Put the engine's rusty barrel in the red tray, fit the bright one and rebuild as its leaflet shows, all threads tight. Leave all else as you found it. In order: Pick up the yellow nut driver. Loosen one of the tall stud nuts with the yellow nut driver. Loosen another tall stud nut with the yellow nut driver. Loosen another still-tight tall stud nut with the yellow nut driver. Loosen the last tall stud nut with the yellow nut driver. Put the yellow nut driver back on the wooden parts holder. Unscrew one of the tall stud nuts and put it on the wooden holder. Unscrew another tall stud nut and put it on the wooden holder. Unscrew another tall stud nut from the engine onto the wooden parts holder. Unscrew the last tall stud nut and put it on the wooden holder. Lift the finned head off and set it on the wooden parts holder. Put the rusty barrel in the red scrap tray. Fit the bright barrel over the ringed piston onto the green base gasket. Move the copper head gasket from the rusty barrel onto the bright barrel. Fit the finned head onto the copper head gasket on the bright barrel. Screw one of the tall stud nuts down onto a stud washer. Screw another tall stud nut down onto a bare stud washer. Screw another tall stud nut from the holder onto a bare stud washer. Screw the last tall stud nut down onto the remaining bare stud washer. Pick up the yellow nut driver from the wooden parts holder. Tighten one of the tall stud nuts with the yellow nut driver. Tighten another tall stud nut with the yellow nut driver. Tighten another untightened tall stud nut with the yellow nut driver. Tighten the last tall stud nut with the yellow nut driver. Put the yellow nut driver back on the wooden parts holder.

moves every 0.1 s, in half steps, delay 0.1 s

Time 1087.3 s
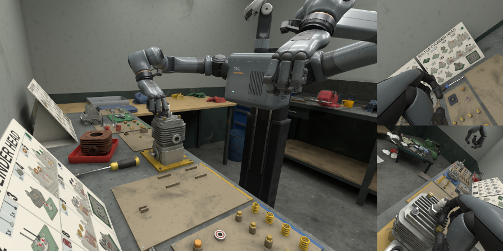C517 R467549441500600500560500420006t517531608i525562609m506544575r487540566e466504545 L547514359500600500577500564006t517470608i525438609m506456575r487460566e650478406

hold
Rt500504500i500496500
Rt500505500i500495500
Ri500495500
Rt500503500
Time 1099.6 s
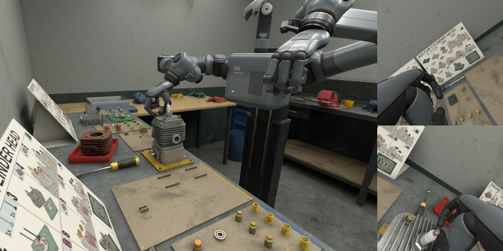C517 R467549442500600499405500468000t516536607i525556609m506545563r487542557e466503539 L547514359500600500577500564006t517470608i525438609m506456575r487460566e650479406

R500500500500500500500
hold
hold
hold
R500504500502496500500t502505498i500494497
R500506500502486500500t500501500i500499500
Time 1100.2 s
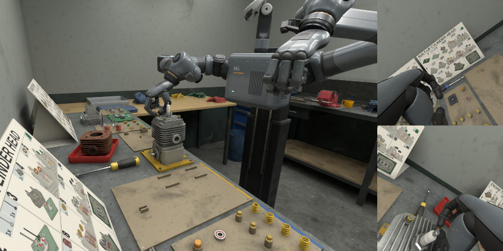C517 R467549442500600499405500468000t516536607i525556609m506545563r487542557e466503539 L547514359500600500577500564006t517470608i525438609m506456575r487460566e650479406

R498506498502454498500t500499500i500501500
R498504498502420498500t500498500i500502500
R498504500500404498500t500498500i500502500e504488572
R498502498500400498500t500497500i500502500
R498498498498402498500t500496500i500504500
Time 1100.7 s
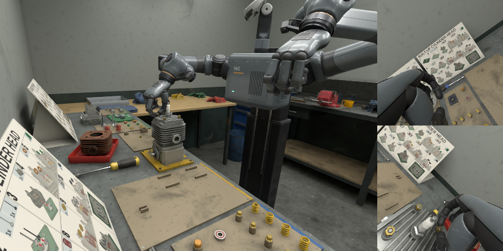C517 R467550442500600501433501425001t516533607i525558609m506545563r487542557e466502550 L547514359500600500577500564006t517470608i525438609m506456575r487460566e650479406

R500498496498404498500t501498500m500499504r500499503
R500496496498406498500m500500506r500499505
R500496496498408498500m500499507r500498506
R500496496500408498500m500500506r500499506
R502496496500406498500m500500505
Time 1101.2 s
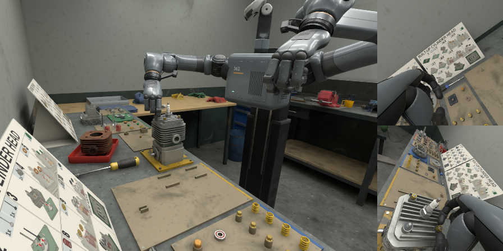C517 R466549441500600500524501403005t517531607i525562609m506544570r487540563e466501551 L547514359500600500577500564006t517470608i525438609m506456575r487460566e650479406

R504496496498430498500r500500503e496512452
R504498498500468498500m500500502
hold
R500498502500500500500
Ri500499500
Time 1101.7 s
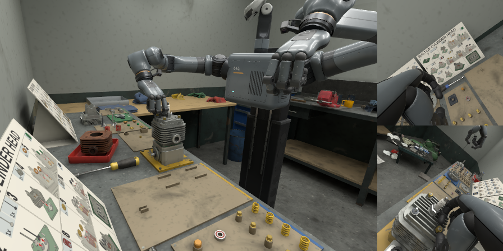C517 R467549440500600500561500420005t517531607i525562609m506544574r487540566e466503544 L547515359500600500577500564006t517470608i525438609m506456575r487460566e650478406

Rt500504501i499495500
R498502500
Rt500504500i499495499
Rt500503500i500499500
R500500502500502500500t500503500
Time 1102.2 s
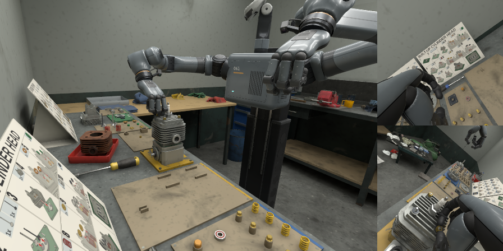C517 R467549440500600500560500420000t517535608i525558609m506544574r487540566e466503544 L547514359500600500577500564006t517470608i525438609m506456575r487460566e650478406

Rt500503500
Rt501501498i500496498
R500500500500502500500t501504497i499493496m500500497r500500498
Rt502507496i499489494r500500497
R498500500500504500500m500500497
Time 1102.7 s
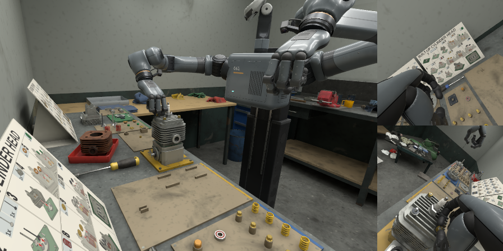C517 R467549440500600500559500419000t517536607i525557609m506544574r487540566e466503545 L547514359500600500577500564006t517470608i525438609m506456575r487460566e650479406

R498500502500532500500t502509496m500500497r500500497
R496502504500570502500i499490494m500500497r500500497
R496504504500590502500m500500497r500500497
R497504506500592500500m500500497r500500497
R499504506500592500500e502506526
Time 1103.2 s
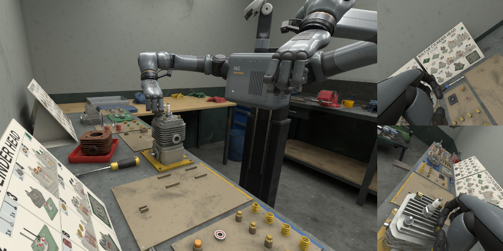C517 R466549441499600501511501401000t517536607i525557609m506544568r487540561e467499554 L547514359500600500577500564006t517470608i525438609m506456575r487460566e650479406

R498504504500596500500m500500497r500501497
R500506504498600500500
R500506504498602502500
R500504504500582502500m500501498r500501499
R500504502500542502500
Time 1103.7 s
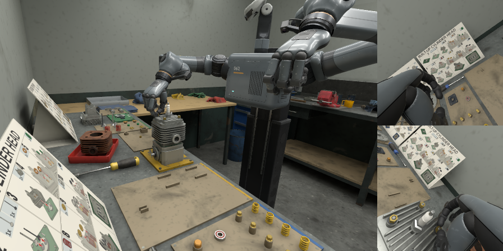C517 R467549442500600500430500429000t517536607i525557609m506544565r487541557e466503549 L547514359500600500577500564006t517470608i525438609m506456575r487460566e650479406

hold
hold
hold
R498504500502496500500t501505498i500494497r500501500
R498504500502486498500t500501500i500499500r500501500
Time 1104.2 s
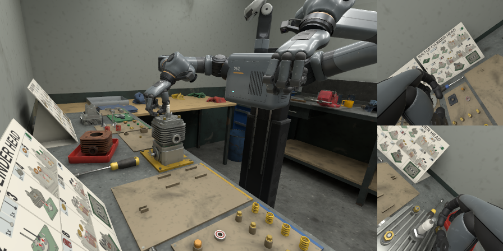C517 R467549442499600499423499437000t517536607i525557609m506545563r487542557e466503548 L547514359500600500577500564006t517470608i525438609m506456575r487460566e650479406

R498504498502454498500t500499500i500501500r500499500
R498504498502420498500t500498500i500502500r500499500
R496502498500406498500t500498500i500503500
R498500498498404498500t500497500i500503500
R500498496498404498500t500496500i500504500
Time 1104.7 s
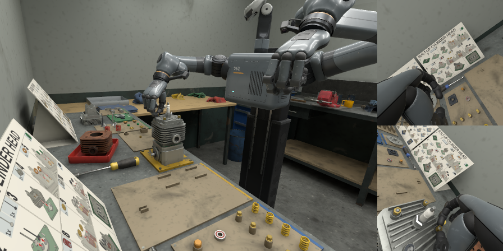C517 R466550441500600501472501404002t517534607i525560609m506545563r487542557e467501555 L546514359500600500577500564006t517470608i525438609m506456575r487460566e650479406

R502496496500406500500t500497500m500499504r500499503
R502496496500406500500m500499507r500499505
R502496496500404498500m500499507r500500506
R504496496498428496500m500500506r500499506
R504496498498468498500m500500505r500500505
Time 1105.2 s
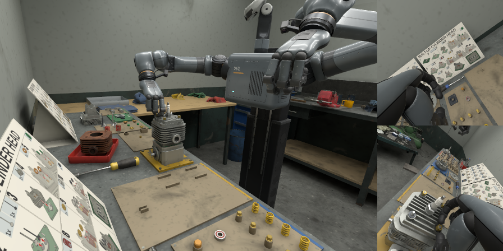C517 R466549440500600500554500416006t517530607i525563609m506543570r487541562e466505545 L547514359500600500577500564006t517470608i525438609m506456575r487460566e650479406

hold
hold
hold
hold
Rt501503500i500495499
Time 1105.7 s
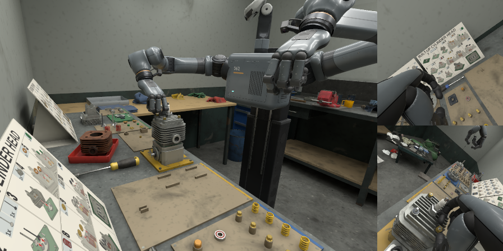C517 R467549440500600499560500420006t517530607i525563609m506543574r487541566e466505545 L547514359500600500577500564006t517470608i525438609m506456575r487460566e650479406

Rt501504500
Ri499495500
Rt500503500i500495500
Ri500501500
R498502500502502500500t500503500
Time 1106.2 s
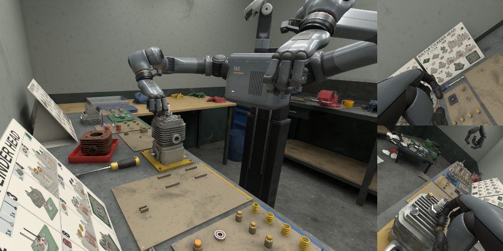C517 R467549440500600500560500420000t517534607i525557609m506543574r487541566e466505545 L547514359500600500577500564006t517470608i525438609m506456575r487460566e650479406

Rt500500501
R500500500500502500500t500501499i499495498
Rt501505497i499490496m500500497r500500497
R500500502500510500500t501508495i499489495e499490512
R498502504500546500500m500500497r500500497e499480534
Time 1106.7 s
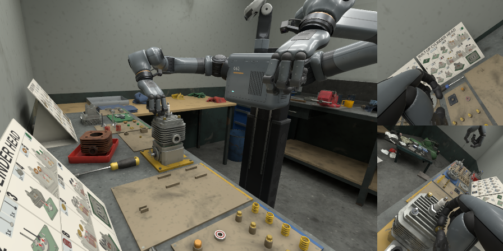C517 R467549440500600500558500419000t517536607i525557609m506544573r487541565e466504545 L547514359500600500577500564006t517470608i525438609m506456575r487460566e650479406

R496504504500580502500t502509496m500500497r500500497
R497504506498592500500m500500497
R497504506498592500500m500500497r500500497
R499506506500592500500i499491495m500500497r500500497e501520516
R498506504500596500500
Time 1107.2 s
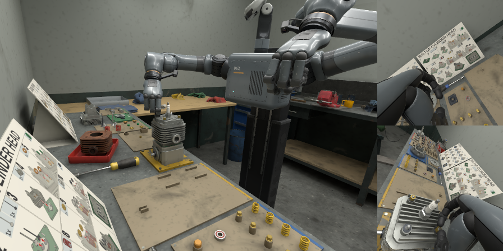C517 R466549441500600500489500401000t516536607i525557609m506544568r487541560e467501555 L547514359500600500577500564006t517470608i525438609m506456575r487460566e650479406

R500506504500600500500m500500497r500501497
R500506504500600502500
R500506504500600502500
R502506504500596502500m500501498r500501499e500502424
R500506502500566502500
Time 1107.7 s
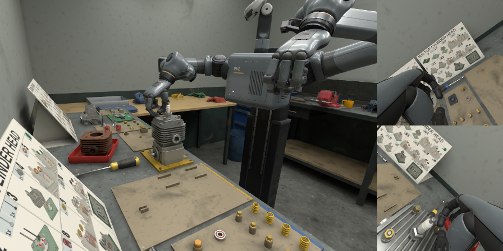C517 R467549442500600499414500449000t516536607i525556609m506544565r487542557e466505542 L547514359500600500577500564006t517470608i525438609m506456575r487460566e650479406

R500506502502528500500
R498506502502506500500
hold
hold
R498500500500500500500
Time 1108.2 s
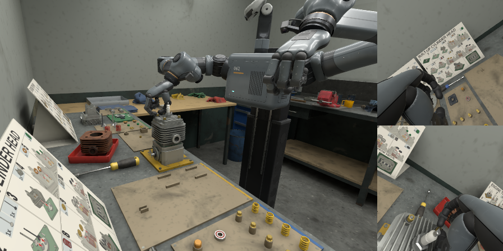C517 R467549442499600500406499467000t515536607i525556609m506545563r486543556e466505539 L547514359500600500577500564006t517470608i525438609m506456575r487460566e650479406

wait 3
R500500500
hold
hold
Rt505509496
hold
R500502500500498500500t503505498i500495497
R498504502500496500500t500501500i500499500
R498506500502476498500t500499500i500501500
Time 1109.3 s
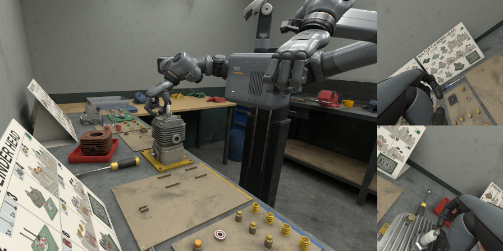C517 R467549442499600499406499465000t516536607i525556609m506545563r486543556e466505539 L547514359500600500577500564006t517470608i525438609m506456575r487460566e650479406

R496506500502440498500t499498500i500502500
R496504500502412498500t500497500i500503500
R496502500500402498500t500497500i500503500e502484568
R498498498498402498500t500496500i500504500
R498498498498404498500t500498500
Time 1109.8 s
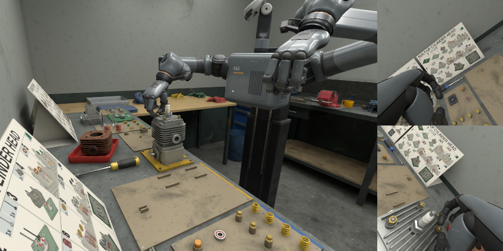C517 R466550442500600501455501411004t515532607i525560609m506545563r486543556e467502554 L546514359500600500577500564006t517470608i525438609m506456575r487460566e650478406

R500498496500404498500m500499503r500499502
R500496494498404498500t501500500m500500506r500499505
R500496494498404498500t502499501m500500506r500500506
R500496498500404498500m500500506r500499506
R504496498500414498500m500500505r500499505
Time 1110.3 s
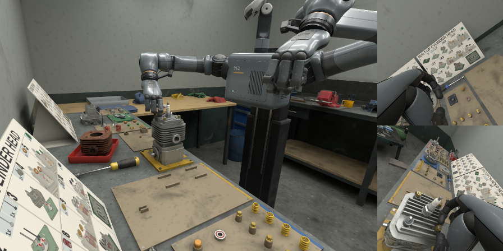C517 R466549441499600501541501409006t517530608i525562609m506544570r487542563e466503549 L546514359500600500577500564006t517470608i525438609m506456575r487460566e650478406

R506498498498448498500m500500504r500499504
Rm500500503
hold
R500498502
hold
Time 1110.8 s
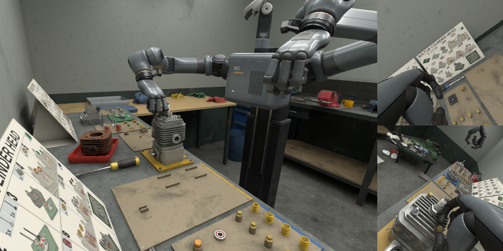C517 R467549441500600500560500420007t517530608i525562609m506544575r487541566e466505545 L547514359500600500577500564006t517470608i525438609m506456575r487460566e650478406

Rt500501500i500499500
Rt500505500i499495500
R498500500
R498500500i499495500
Rt500503500i500500499
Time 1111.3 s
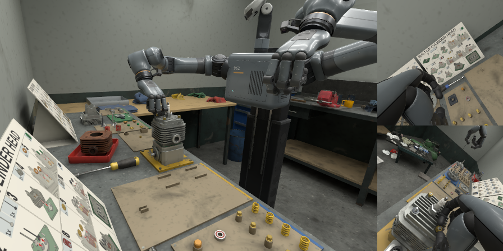C517 R466549440500600500560500420000t517534608i525558610m506544575r487541566e466505544 L547514359500600500577500564006t517470608i525438609m506456575r487460566e650478406

Ri500500499
R498500500500502500500t500503500
Rt500504499
R500500500500502500500t500504499
R500500500500502500500t501501499i500498499
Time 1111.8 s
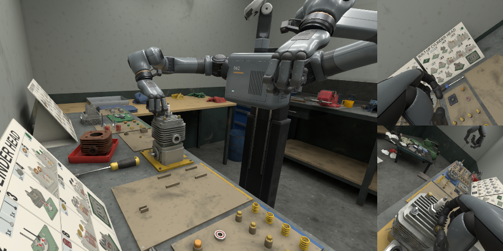C517 R466549440500600500559500419000t517538608i525559609m506544575r487541566e466505545 L547514359500600500577500564006t517470608i525438609m506456575r487460566e650478406

R500502500500504500500t501504497i499494497m500500498r500500498
R500502502500530500500t502508495i499491495m500500497r500500497
R498502504502566500500i499491495m500500497e502478546
R498502504500586500500t502509495m500500497r500500497
R499504506500590502500t503509496m500500497r500500497
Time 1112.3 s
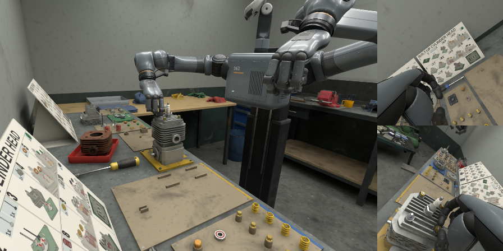C517 R466549440500600501522501402000t515538607i525558608m506544571r487541563e466501552 L547515359500600500577500564006t517470608i525438609m506456575r487460566e650479406

R500504506500590502500m500500497
R502504504498590500500m500500497r500500497
R504502504498590500500
R506502505500590502500t504507497i500492496m500500497r500501497
R506504503500564502500
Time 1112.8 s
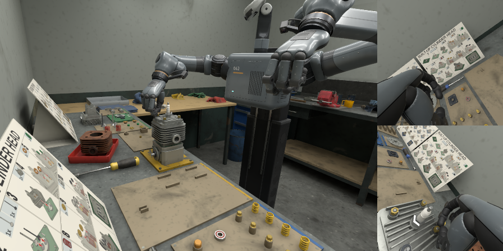C517 R465549442501600500442501419000t516545604i525556607m506544567r487541559e466502552 L546514359500600500577500564006t517470608i525438609m506456575r487460566e650478406

R506504501500528502500i499492496m500500497r500501498
hold
Rt502503499i499492497m500501498r500501499
R500500500500500500500
Rt502504499
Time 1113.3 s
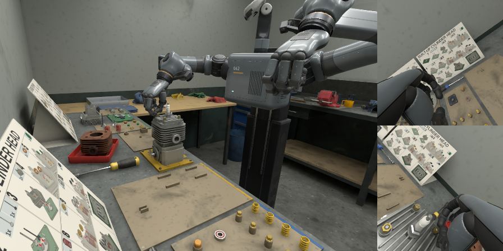C517 R465549441500600499432500427000t516544605i525554608m506545563r486542557e466502550 L546515359500600500577500564006t517470608i525438609m506456575r487460566e650478406

R502500502t503505498i500492496
Rt503506498
hold
R500500500500500500500i499491495
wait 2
R502500502
R500500500i499493495
hold
Rt502505496
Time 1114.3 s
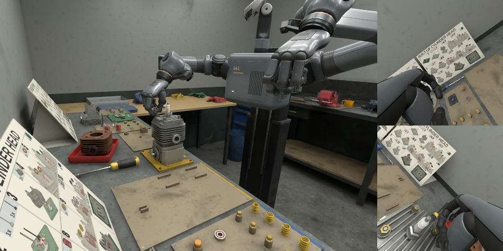C517 R465549441500600499431500427000t516545606i524553608m506545563r486543557e466502550 L546514359500600500577500564006t517470608i525438609m506456575r487460566e650478406

hold
Rt502504497i500494496
R506502501500494500500t501499499i500499498m500499503r500499502
R508506503502482500500t501490502i501507501m500500506r500499505
R508506501502452500500t500484503i501512502m500499510r500498509
R506504500500424498500t500483504m500499508r500499508
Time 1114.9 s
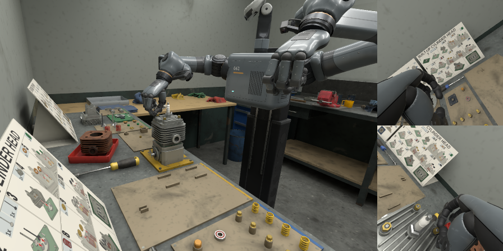C517 R465549441500600500439500420000t516542604i525556608m506544568r487541560e466502553 L546514359500600500577500564006t517470608i525438609m506456575r487460566e650478406

R504502498500410498500t502486504m500500505r500499505
R498498496500410500500t501496501i500501500m500500502
R498496496500410500500t501501500
R500496496500410498500
R502496496498408498500i500499500
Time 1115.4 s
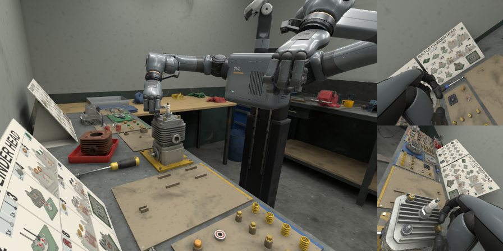C517 R466550441499600501517501401010t517528608i526564609m506544575r487540567e466501552 L547514359500600500577500564006t517470608i525438609m506456575r487460566e650478406

R502496496498416498500t500502500
R502496498500450498500e499508462
Ri500499500
R500498502500498500500
hold
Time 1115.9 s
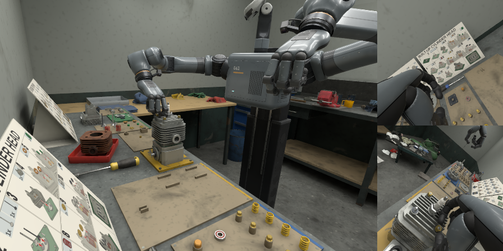C517 R466549440500600500560500420007t517530608i525563609m506544575r487540567e466504545 L547515359500600500577500564006t517470608i525438609m506456575r487460566e650478406

hold
R500482500t500499500i500501500
R498466502500504500500
R486464525500518500500
R472474554502538500500
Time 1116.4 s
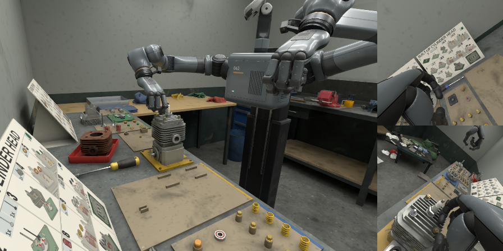C517 R466546440500600500559500419008t517529608i525563609m506544575r487540567e466502545 L546515359500600500577500564006t517470608i525438609m506456575r487460566e650478406

R458488580500556500500e515468603
R452498594500568500500e528462618
R450504600500574500500e542458621
R450506600500574500500
R450506599500574500500
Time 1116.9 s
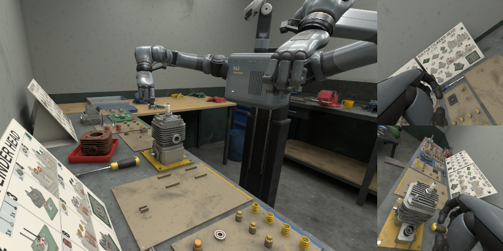C517 R454542465500600500503500400008t517529608i525564609m506544575r487540567e475491578 L546514359500600500577500564006t517470608i525438609m506456575r487460566e650479406

R448506599500574500500
R448516597500572500500
R452530592500568500500
R460554578500558500500
R469576559500544500500
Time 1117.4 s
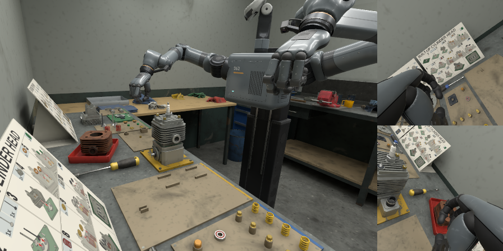C517 R440548491500600500441499419008t517529608i525564609m506544575r487540567e489484594 L547514359500600500577500564006t517470608i525438609m506456575r487460566e650478406

R481592534500526500500
R489600515500512500500
R496604504
R500600500
R502586500
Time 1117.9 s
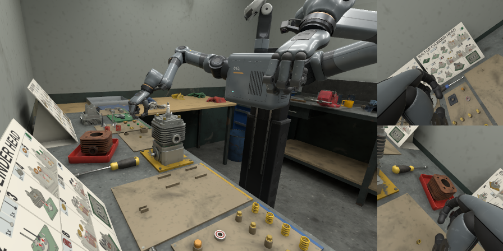C517 R437574497500600500428500430008t517529608i525564609m506544575r487540567e485493592 L546514359500600500577500564006t517470608i525438609m506456575r487460566e650478406

R500570500
R500552500
R500538500e491518491
R500520500
hold
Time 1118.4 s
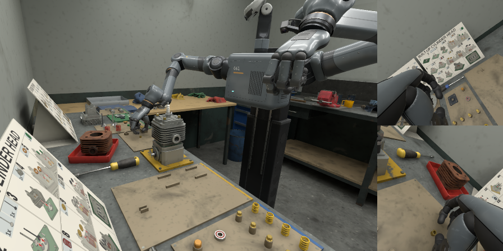C517 R437589497500600500428500430008t517529608i525564609m506544575r487540567e482500590 L547514359500600500577500564006t517470608i525438609m506456575r487460566e650479406

hold
hold
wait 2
R500498502
hold
hold
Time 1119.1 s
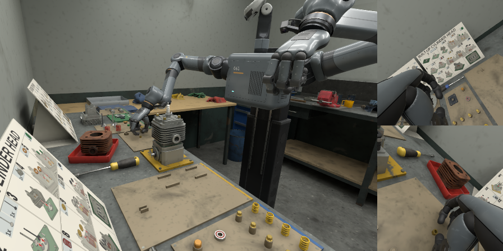C517 R437589497500600500428500430008t517529608i525564609m506544575r487540567e482500590 L546514359500600500577500564006t517470608i525438609m506456575r487460566e650479406

hold
R500506500500504500500
R500514500500508500500
R500516500
R500516500
R500510500
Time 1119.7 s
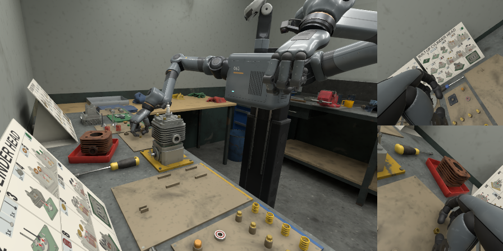C517 R437592497500600500426500433008t517529608i525564609m506544575r487540567e481502590 L546514359500600500577500564006t517470608i525438609m506456575r487460566e650479406

hold
R500500500
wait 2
R500504500
R500508500
R500510500
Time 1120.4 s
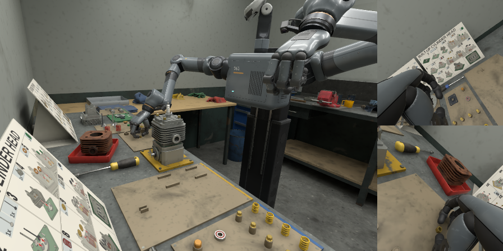C517 R437594497500600500426500433008t517529608i525564609m506544575r487540567e481503589 L547514359500600500577500564006t517470608i525438609m506456575r487460566e650479406

R500510500
R500500500
hold
hold
hold
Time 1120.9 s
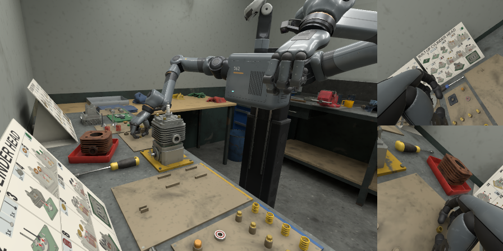C517 R437594497500600500426500433008t517529608i525564609m506544575r487540567e481503589 L547514359500600500577500564006t517470608i525438609m506456575r487460566e650479406

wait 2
Rt500505500i499495500
hold
Ri499495500
Rt500502500i499495500
Rt500502500i499495500
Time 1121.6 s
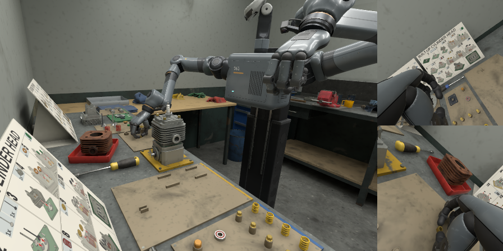C517 R437594497500600500426500433001t517534608i525558609m506544575r487540567e481503589 L547514359500600500577500564006t517470608i525438609m506456575r487460566e650479406

Rt500499500i500499500
Rt501500499i500499499r500500499
Rt501503498i500497497m500500497r500500497
hold
Rt501505498i500495498m500500497r500500497
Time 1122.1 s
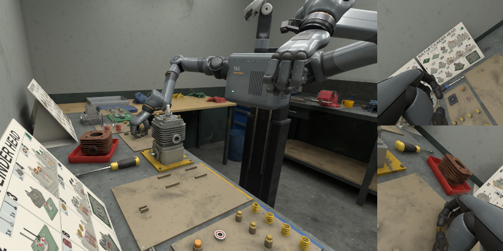C517 R437594497500600500426500433000t517534607i525556608m506544573r487540565e481503589 L546514359500600500577500564006t517470608i525438609m506456575r487460566e650479406

Rm500500497r500500497
Rm500500497r500500497
Rm500500497r500500497
R500490500m500500497r500500497
R500476500
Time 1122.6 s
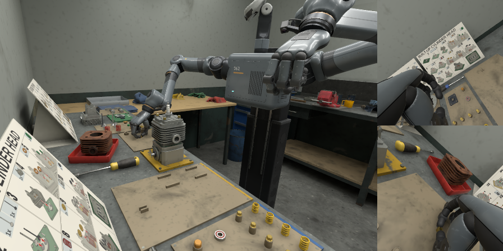C517 R437594497500600500426500433000t517534607i525555609m506544568r487540560e481503590 L546514359500600500577500564006t517470608i525438609m506456575r487460566e650479406

R502458498m500500497r500501498
R505446492
R507430485502502500500
R510412477m500501498r500501499
R512400471
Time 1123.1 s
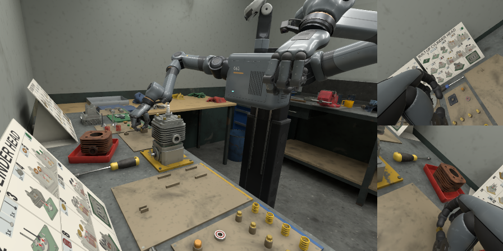C517 R438579495500600500425500434000t517534607i525555609m506544565r487541558e483495591 L546514359500600500577500564006t517470608i525438609m506456575r487460566e650479406

R513398469
R519398466
R527400462
R540412454500502500500
R558428449
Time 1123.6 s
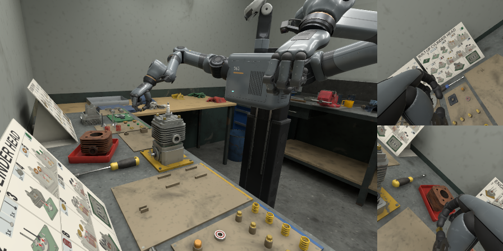C517 R444552485500600500425500434000t517534607i525555609m506545564r487542557e483489589 L547514359500600500577500564006t517470608i525438609m506456575r487460566e650479406

R572446444e475500464
R583464441502500500500e466510453
R587478439
R585488437500502500500
R577494431
